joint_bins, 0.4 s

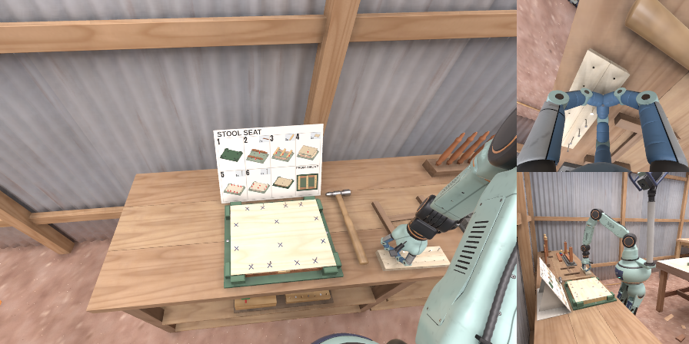R joints 41 45 116 11 16 -49, 314 -285 809, -1 0 -100, 100 -3 -1, 0, tips 0 -6 132, 5 4 132, -6 3 132. Torso joints 313. Base. Head -5 48. Camera 48 203 1564, 67 -6 -74, -9 -100 0

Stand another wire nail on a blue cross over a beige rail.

128 125 129 127 130 129 33 128 128 128 128 128 128 128 128 128 128 128 128 128 128 128
